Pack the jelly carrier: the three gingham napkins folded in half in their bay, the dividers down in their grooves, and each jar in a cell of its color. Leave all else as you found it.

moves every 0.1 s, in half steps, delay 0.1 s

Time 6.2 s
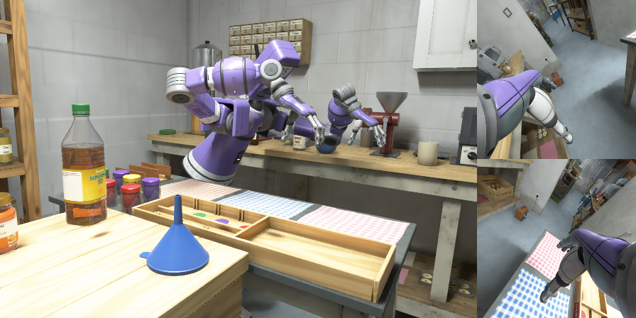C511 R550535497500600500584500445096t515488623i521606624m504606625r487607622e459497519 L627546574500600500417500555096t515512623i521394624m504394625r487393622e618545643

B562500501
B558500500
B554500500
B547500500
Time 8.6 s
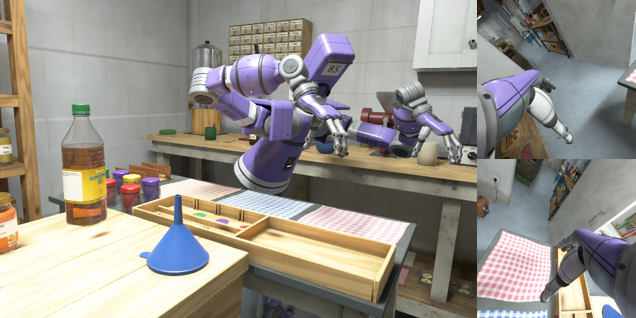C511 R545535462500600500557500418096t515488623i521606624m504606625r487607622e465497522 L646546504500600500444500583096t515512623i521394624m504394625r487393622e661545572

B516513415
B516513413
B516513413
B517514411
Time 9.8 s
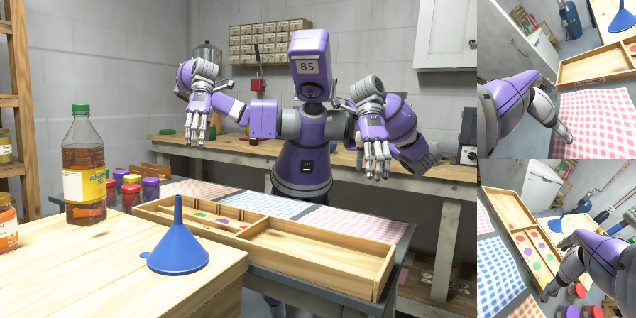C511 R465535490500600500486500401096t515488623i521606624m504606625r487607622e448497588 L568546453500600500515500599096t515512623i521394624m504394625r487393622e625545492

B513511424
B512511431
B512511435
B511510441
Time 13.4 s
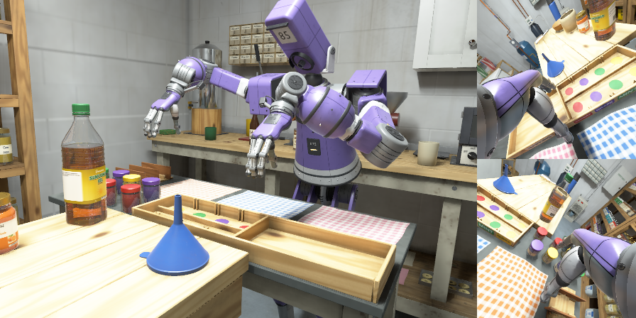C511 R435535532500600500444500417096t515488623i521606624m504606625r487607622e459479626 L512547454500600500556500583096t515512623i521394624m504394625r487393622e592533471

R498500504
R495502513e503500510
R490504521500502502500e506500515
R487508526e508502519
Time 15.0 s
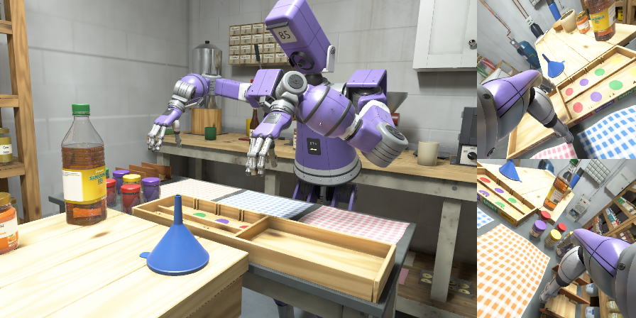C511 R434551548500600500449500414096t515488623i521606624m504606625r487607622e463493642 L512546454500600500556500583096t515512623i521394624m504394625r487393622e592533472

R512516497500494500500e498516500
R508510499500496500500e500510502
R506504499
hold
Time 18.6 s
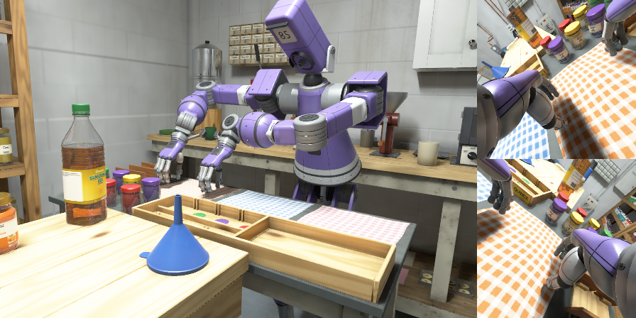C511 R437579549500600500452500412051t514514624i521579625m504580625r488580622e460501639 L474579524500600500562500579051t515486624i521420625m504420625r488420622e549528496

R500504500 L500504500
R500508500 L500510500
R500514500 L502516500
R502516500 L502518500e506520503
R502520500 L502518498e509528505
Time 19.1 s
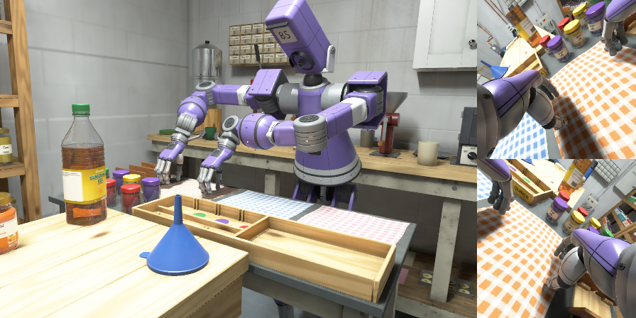C511 R437581549500600500453500412051t514514624i521579625m504580625r488580622e460502638 L475581524500600500562500579051t515486624i521420625m504420625r488420622e549530496

R502518500 L502518500e507526507
R500516500 L500514500e504516504
R500510500 L500512500
R500510502m500500501
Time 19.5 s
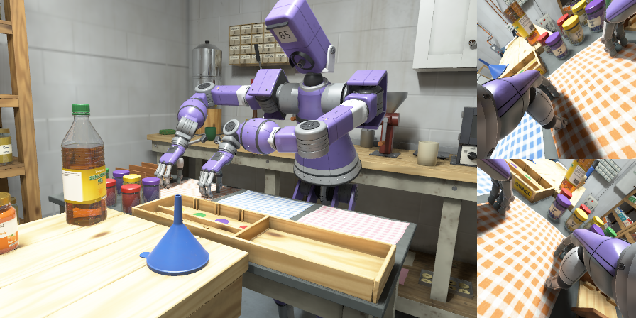C511 R437583549500600500453500412051t514513624i521579625m504580625r488580622e460504638 L475583524500600500562500579051t515486624i521420625m504420625r488420622e550534497

Rt501500501
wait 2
R500508502t501505500i500495500m500495500r500495500 L500508500t500495500i500505500m500505500r500505500
R500506500 L500506500
Rr500495500 Lr500505500
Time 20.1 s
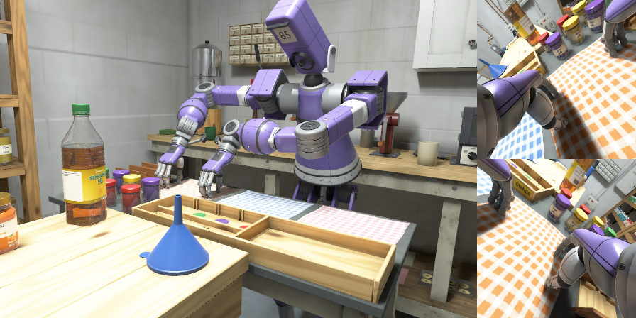C511 R438583549500600500453500412049t514514624i521577625m504580625r488578622e460503638 L475583524500600500562500579049t515485624i521421625m504421625r488422622e550534497

Ri500496500m501500500r500495500 Lt500495500i500505500m500505500r500505500
R500506502t501500500i500496500m500501500r500495500 Lr500505500
Ri500496500r500495500 Lt500495500i500505500m500505500r500505500
Ri500496500r500495500 Li500505500r500505500
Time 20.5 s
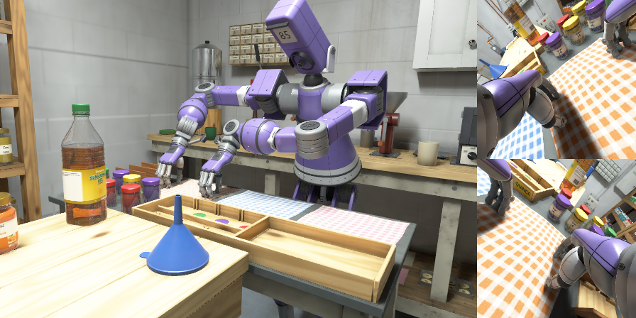C511 R437583549500600500453500412046t515515624i521572625m504579625r488572622e460503638 L474583524500600500562500579044t515482624i521423626m504424625r488428622e550534497

Ri500496500r500495500 Lt500495500i500505500m500505500r500505500
Ri500496500r500495500 Lt500495500i500506500m500505500r500505500
Ri500496500r500495500 Lt500495500i500501500m500505500r500505500
Ri500496500r500495500 Lt500494500m500505500r500505500
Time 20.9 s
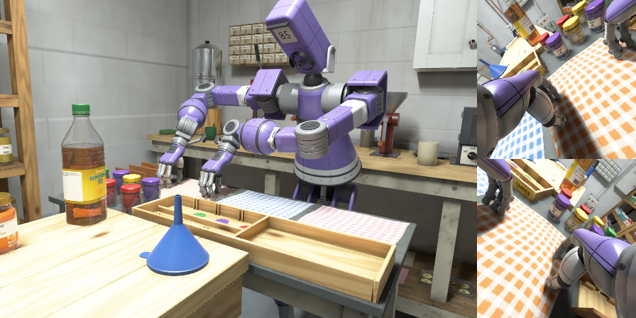C511 R437583549500600500453500412044t514514624i521568625m504579625r488566622e460503638 L474583524499600500562500579038t515479625i521423626m504429625r488434622e550534497

Ri500495500r500495500 Lt500494499m500505500r500505500
Ri500495500r500495500 Lm500505500r500505500
Ri500494500r500495500 Lt500493499m500505500r500505500
Rt501511499i500494498m500497499r500506500 Lt500496500i500501500m500505500r500505500
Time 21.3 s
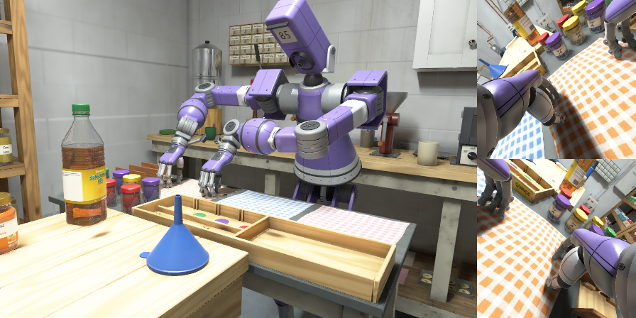C511 R437583549500600499453499412044t515514624i521566626m504579625r488560622e460503638 L474583524499600500562500579030t515474624i521423626m504435625r488440622e550534497

Rt502529494i499485495m500492498 Lm500505500r500505500
Rt504543485i499476490m500486497r500506500 Lt500497501m500501500r500505500
Rt505545482i499478490m500486497r500501500 Lt500496500r500505500
Rt503528487i500484493m500487497r500495500 Lt500495500r500505500
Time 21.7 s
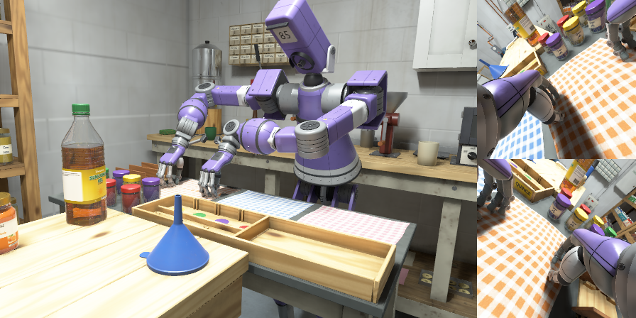C511 R438584549500600500452500412003t517542618i520551621m504569623r488566622e460504638 L474583524500600500562501579026t515471625i521424626m504435626r488446622e550533497

Rt499484507i502509504m500503503r500497500 Lt500494500r500506500
Rt500488507i504505504m500502504r500494500
Rt500491506i503503503m500501503r500494500 Lt500493500
Rt500500502i501500502 Lt500492499
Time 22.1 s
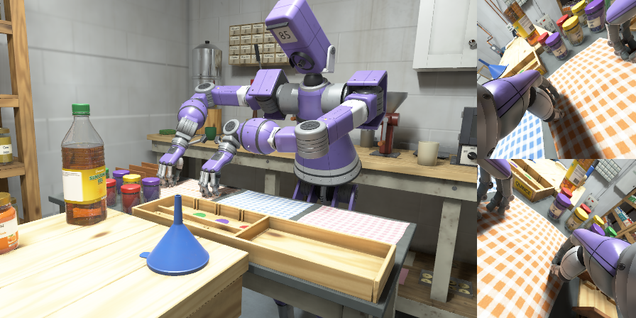C511 R438583549500600500452499412009t515536623i521556624m504564624r488561622e460503638 L475583524500600500562500579023t515468625i521423626m504436626r488452622e550533497

Rt500502501i500497501m500496501r500494500 Lt501490497i500506499m500503499r499491500
R498502498t500504500i500496500m500496500r500494500 L498502498500500500500t503473489i500516497m500508497r500484500
Rt500504500i500494500m500495500r500494500 Lt506459478i500525493m501513495r500486500
Rt500505500i500494499m500494500r500494500 Lt506463477i500523493m501512495
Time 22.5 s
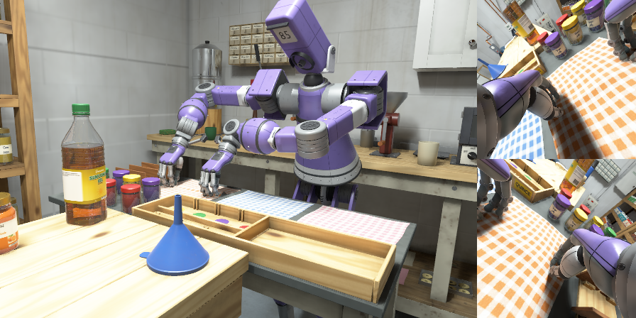C511 R437583549500600500453500412006t515536625i521553626m504560625r488553622e460503638 L475583524500600501562499579000t516451620i521433624m504441624r487442622e550534497

Rt500501499i500495499r500495499 Lt504478485m501509496r500499500
Rt500501499i500496499m500495500 L500500500t503481487i499516494m500506498r500501500
Rm500494500 Li498517493r500502500
Rm500494500r500499500 Lt503481487i498518493m500505498r500502500
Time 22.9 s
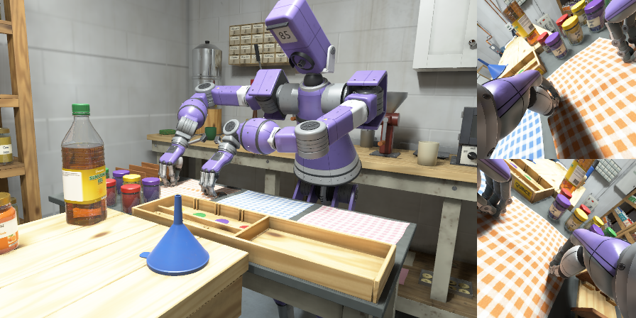C511 R437583549500600500453500412001t515536625i521548625m504554626r487548621e460503638 L475583524500600501562499579000t517440616i522437624m505449621r487439622e550534497

Rm500494500 Lt498515509i499499502m499498504r500506500
Rt501507498i500497499m500498499
Rt503525490i498488494m501494496 Lt499514508i500501501m500499503r500506500
Rt505539480i497479489m501490494 Lt499508504i500505500m500503501r500506500
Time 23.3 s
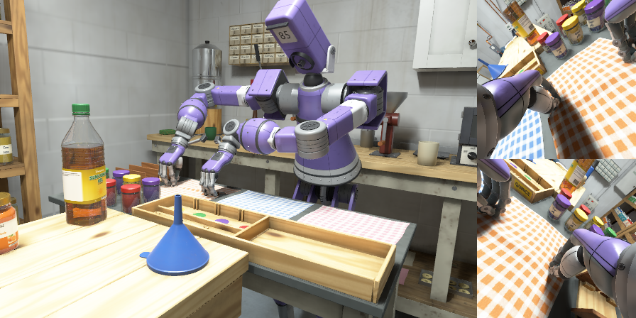C511 R437583549500600500453500412000t515536624i521547625m504549625r487547621e460503638 L475583524500600501562499579000t516449622i521435625m504448625r487444622e550533497

Rt507542474i495476486m501489493 Lt499502501i500505500m500504500r500506500
R500500500t507536477i494480488 L500500500i500505500m500505500r500506500
Rt508532479i495479487 Li500506500
Li500506500
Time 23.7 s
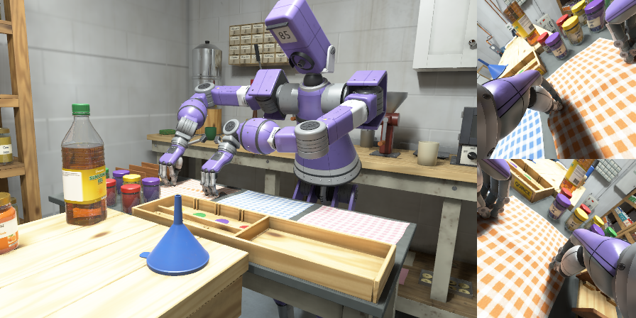C511 R437583549500600500452500412000t513548621i521544623m504549624r487547621e460503638 L475583524500600501562500579000t516453624i521440626m504451626r487451622e550533497

R500498500m501487493 L500498500i500506500
Ri496479487 Li500507500
Li500508499
Li500509498
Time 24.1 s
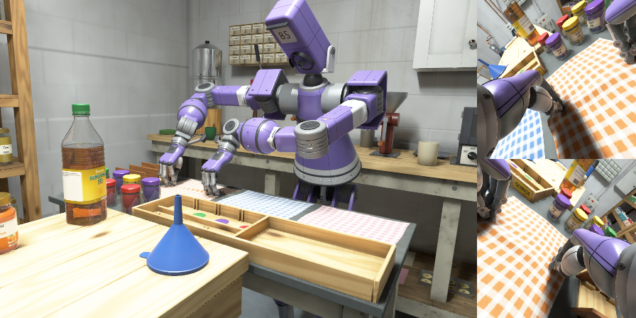C511 R437583549500600500453500412000t513548621i521543623m505549625r487547621e460503638 L475583524500600501562499579000t516455625i522444627m504452626r487452622e550533497

Rm500488493 Lt500491497i499508497m500502499
Rt504516492i499493497m499501500r498512504 L500500500t499503501i500495501m499490503r499489503
Rt500476506i503526506m498531505r497537505 Lt499532503i502470503m498463505r497464505
Rt498449504i504554503m499551503r498551502 Lt499552500i501454500m497446501r498449501
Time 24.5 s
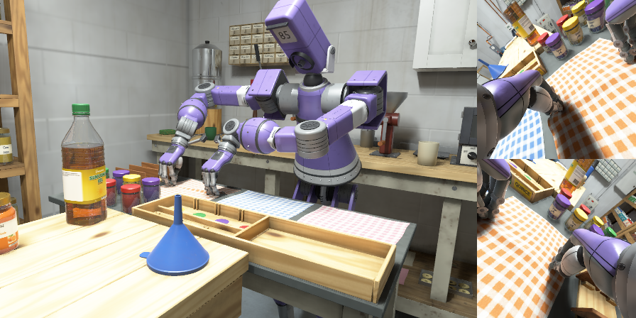C511 R437583549500600500453500412000t514549621i523544624m505551625r486553624e460503638 L475583524500600501562499579000t515457625i522444627m503449627r487447624e550533497

Rt497440502i500558501m499554500r499545497 Lt501547498i499455496m501453499r500454497
Rt501456497i499538498m500547496r503528495 Lt500533495m503463496r503473495
Ri496523494m501532492r503513496 Lm504475492r503488496
Rt503493498i497509497m501518493 Lt500506498m501491497
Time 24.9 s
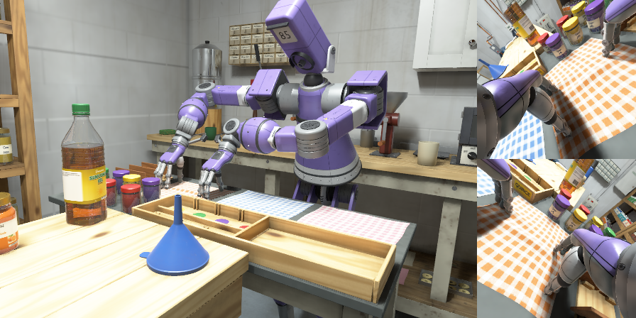C511 R437583549500600500452500412096t512491624i525599626m503608626r486604623e460503638 L475583524500600501562499579096t515509624i521398626m504397626r487396623e550533497

Rm500499499 Lm500497499
Rt501499500i498501500m500490503 Lm499504502r500499500
Rm500488504 Lm499504502
hold
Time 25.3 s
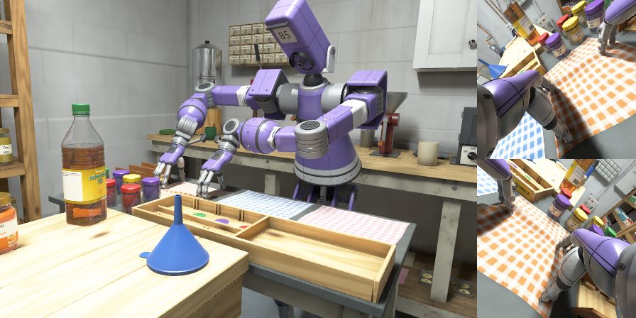C511 R437583549500600500452500412096t515487623i521607624m504611624r488607621e460503638 L475582524500600501562499579096t516512623i521397625m504391624r488393621e550533497

Lm500502501
Lm500501500
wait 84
L500502500498500500500
R500502502498500500500 L502506500
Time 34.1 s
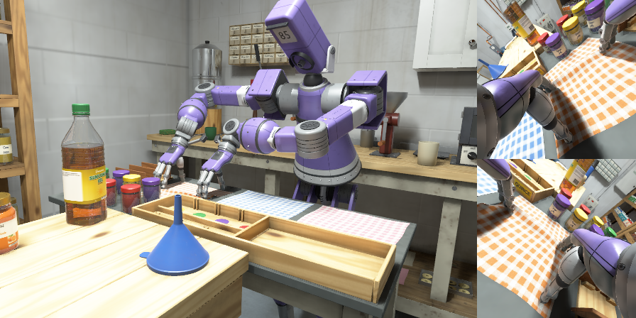C511 R437583549500600500453500412096t515487623i521606624m504607625r488607621e460503638 L475583524500600501562500579096t515512623i521396625m504394625r488393621e550533497

R502502504 L502506500498500502500
R504502504 L502504502
R505500507 L505502506
R507500511 L507500509
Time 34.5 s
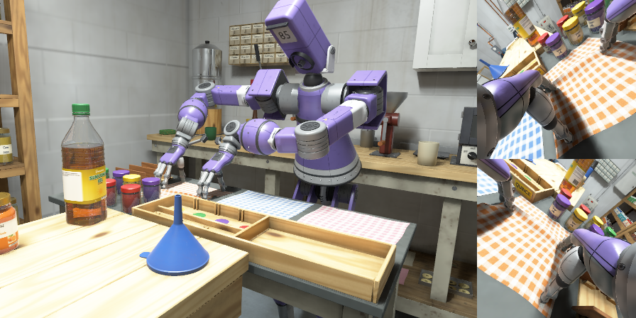C511 R438583549500600499453499412096t515487623i521606624m504607625r488607621e460502638 L475583524499600499562501579096t515512623i521396625m504393625r488393621e550534497

R510500515 L510500515
R512500517 L512500519
R512500521 L514500520m500502500
R514500520 L515500522m500502501
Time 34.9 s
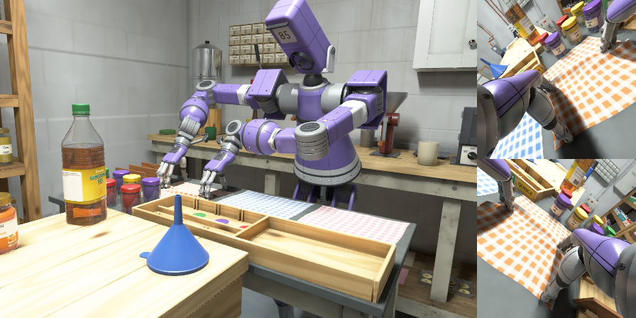C511 R440583553500600499452499412096t515487623i521606624m504607625r488607621e462499640 L477583527499600499562501579096t515512623i521396625m504393625r488393621e550535497

R514500519 L512500521
R510502515 L510500517
L505502509m500501500
R502500504 L502502504
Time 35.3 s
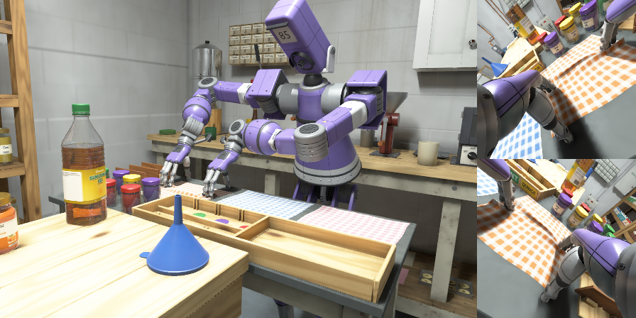C511 R442583556500600499452499412096t515487623i521606624m504607625r488607621e463497642 L479583531499600499562501579096t515512623i521395624m504394626r488393621e550536498

hold
R500500500 Li500499500
L500502500500500498500
R500496500 L500496500
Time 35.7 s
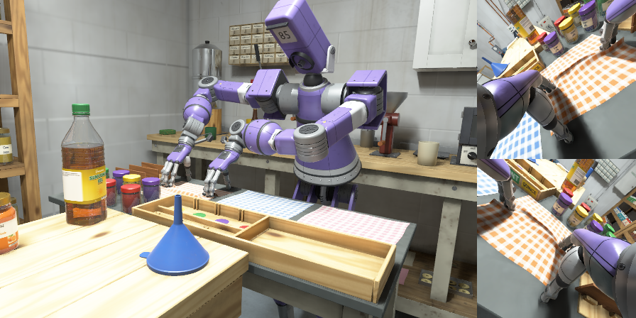C511 R442583556500600499452499412096t515487623i521606624m504607625r488607621e463497642 L480583531499600499562501579096t515512623i521394624m504394625r488393621e550536499

R500488500 L500490500
R500482500 L500484500
R500482500 L500480500
R500486500 L500484500
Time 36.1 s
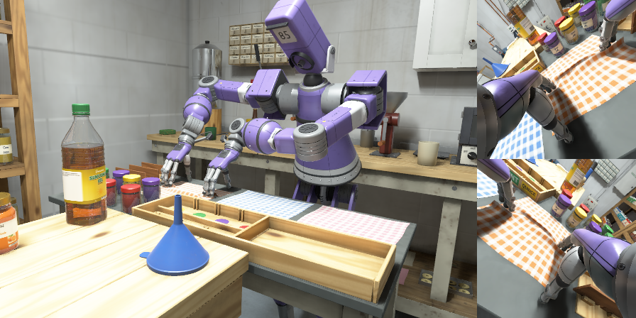C511 R442581556500600499453499412096t515487623i521606624m504607625r488607621e464495643 L480581531500600499562501579096t515512623i521394624m504394625r488393621e550535498

Lm500499500
hold
hold
hold
hold
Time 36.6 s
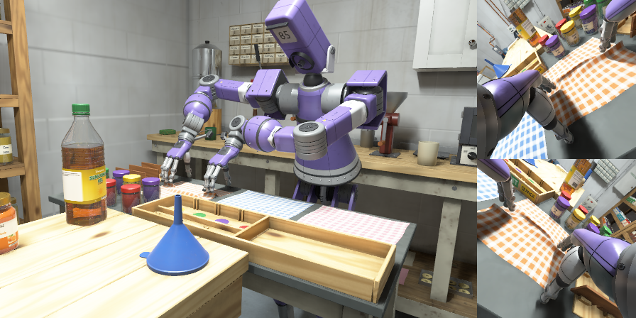C511 R442580556500600499453499412096t515487623i521606624m504607625r488607621e464495643 L480580531500600499562501579096t515512623i521394624m504393625r488393621e550535498

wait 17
R500498500t500503501i500499500m500499500r500499500 L500498500t500498501i500503501m500501500r500501500
R500490502t500511501i500494501m500493500r500493500 L500490500t500489502i500510502m500506500r500506500e498488496
R502482502t500517501i500489501m500488500r500488500 L502482502t500484501i500515501m500512500r500512500
R505482507502500500500t500514501i500485501m500487500r500488500 L505482507502500498500i500513501m500512500r500512500
R510488515504500500500t500505500i500493500m500489500r500489500 L510488515504500498500t499497500i500504500m500512500r500512500
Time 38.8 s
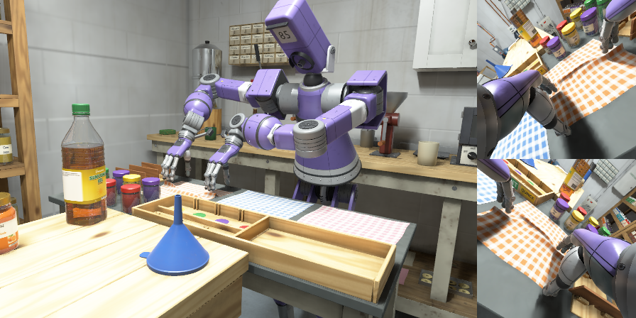C511 R443577557500600499453499412078t515502624i521595625m504596625r488596621e465493644 L480577532500600499562500579076t516498625i521408626m504404625r488404622e549533498

R515496524504500498500t500502500i500495500m500495500r500495500 L515494524504500498500t499498500i500503500m500505500r500505500
R519502528504500498500t500504500m499500500r500496500 L519502528504500498500t500498500i500498500m500499500r500504500
R512508521t500512500i500494500m500499500 L512508521t500489500i500502500m500499500
R507514509t500503500i500498500 L507512511t500499500m500502500
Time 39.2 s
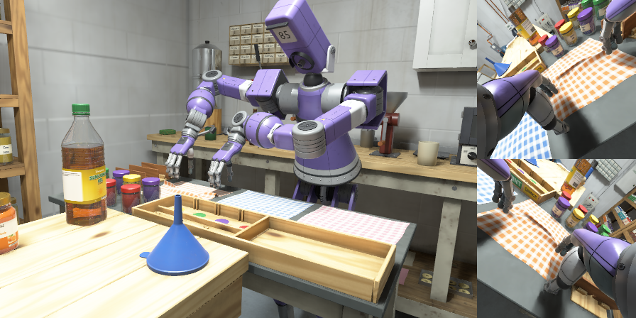C511 R446577562501600502453502412068t515507624i521589625m504591625r488590621e467489646 L483577537501600502562498579071t515494625i521409626m504407625r488410622e549534499

R502522504t500497500m500498500 L502520504t500493500i500504500
R500528502t500494500 L500528502t500504500i500501500m500503500
R500526500 L500528500
R502520500 L500520500
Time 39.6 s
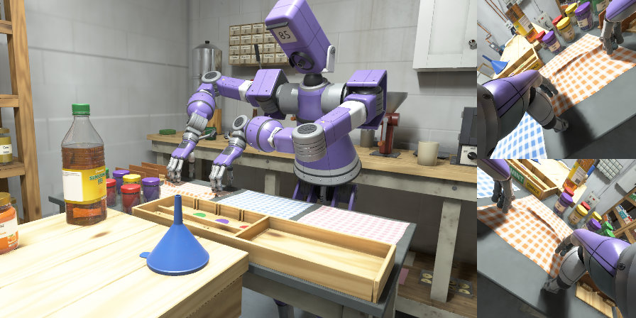C511 R446582562501600502453502412069t515505624i521588625m504590625r488590621e466492645 L483582537501600502562498579067t515493625i521411626m504411625r488410622e549537500

R500510500 L500512500
hold
hold
R502502504m500499500 L502502504
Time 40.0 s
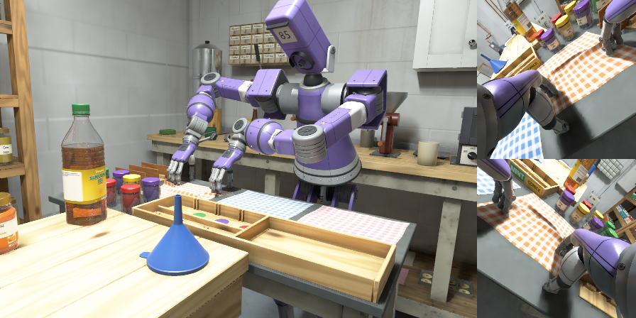C511 R446583562501600502453502412069t515505624i521588625m504590625r488590621e466492645 L483583537501600502562498579069t515495625i521411626m504411625r488410622e550537500

R505502507 L505502506i500500499
R507502511 L507502509
R508500513502500498500m500498501 L510502513e496498502
R510500513 L510502517m500503500
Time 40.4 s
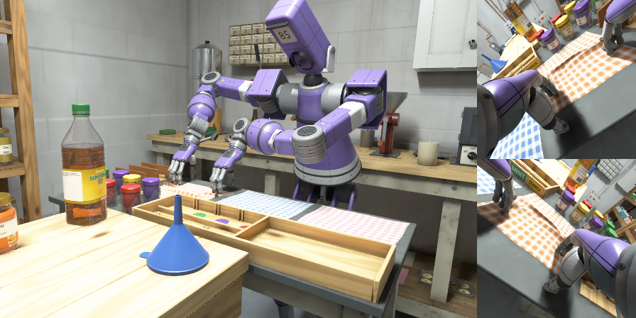C511 R447583564501600502453502412070t515505624i521588625m504591625r488590621e467491645 L484583539501600501562498579070t515495625i521411625m504408625r488410622e549537501

R510502513m500497501 L510502517m500505500
R510502515m500496500 L510502517
R510504515m500495500 L510502515m500506500
R510504515m500494500 L510502515
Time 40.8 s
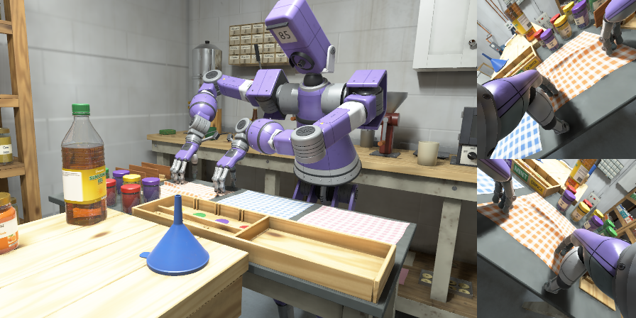C511 R449583567501600502453502412070t515505624i521588625m504591626r488590621e468489647 L486583542501600501562498579070t515495625i521411625m504409625r488410622e549538502

R510502515 L510502515
R510502517m501494500 L510502515m500505500
R510502515m501494500 L510502515
R510502513 L510502515
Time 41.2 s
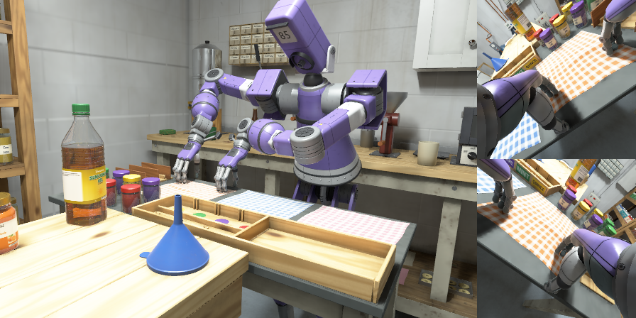C511 R451583570501600502453502412069t515505624i521588625m504589626r488590621e470487648 L488583544501600501562498579069t515495625i521411625m504411625r488410622e548539503

R510502513 L510502515
R508502513 L508502513
R505502509m500497499 L507502509
Lm500503501
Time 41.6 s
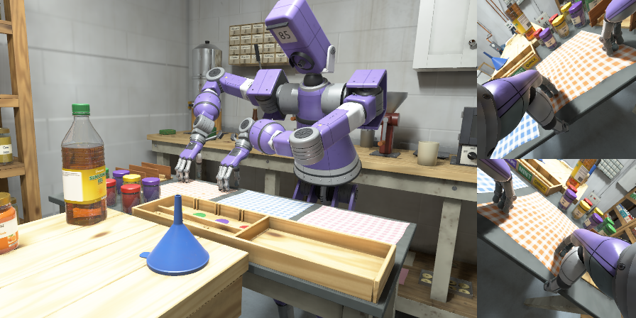C511 R452583572501600502453502412068t515505624i521588625m504588625r488590621e471486649 L490583546501600501562498579068t515495625i521411625m504411625r488410622e548539504

hold
R500502500m500499500 L500502502
hold
R500500500m500500501 L500500502m500503500
R500488500m500501501 L500490502
R500476500 L500478500
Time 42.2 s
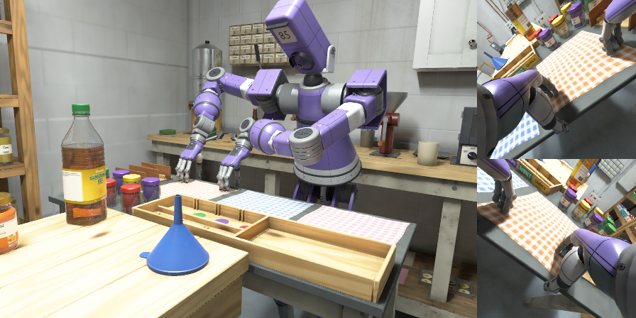C511 R453583572501600502453503412068t515505624i521588625m504586625r488590621e472486649 L490583547501600501562498579068t515495625i521411625m504412626r488410622e548539504

R500480500m500502500 L500480500m500499500
Lm500497500
hold
R500500500
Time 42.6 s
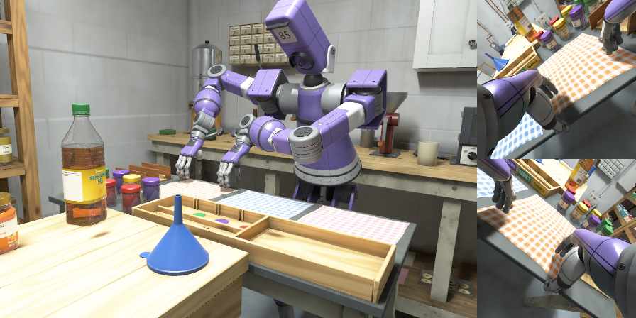C511 R453580572502600502453503412069t515505624i521588625m504588625r488590621e473483649 L490580547501600502562498579068t515495625i521411625m504412626r488410622e548538504

R500500498t500502500i500497500m500497500r500497500 L498500496t500499500i500504501m500503500r500503500
R491498489t500505500i500495500m500495500r500495500 L490498487t500493500i500507501m500505500r500505500e499488492
R481498478i500495500r500495500 L479498474500502500500t500491500
R472498465500502500500t500504500i500495500m500495500r500495500 L465498460t500497500i500504500m500505500r500505500
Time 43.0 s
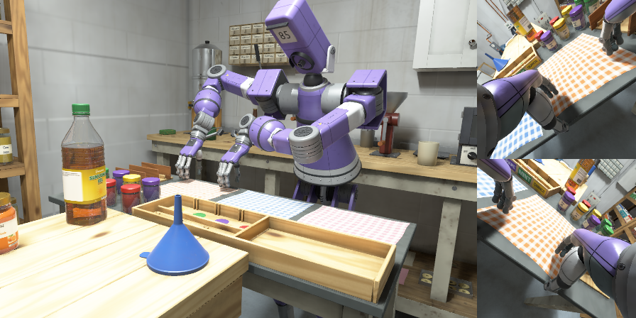C511 R451579571501600502453503412063t515508624i521585625m504585625r488586621e471484648 L489579545502600502562498579061t515492625i521416626m504415626r488414622e548537503

R467496457t500504500i500495500m500495500r500495500 L458496452500502500500t500497500i500503500m500505500r500505500
R465496454500502500500t500504500 L456496451500502500500t500497499i500502499m500502499
R467498457500502500500t500504500m500499500 L461496454t501483498i500509499m500504499
R469498459t501515498i500492499m500496499 L465498458500502500500t500499500i500501500m500501500
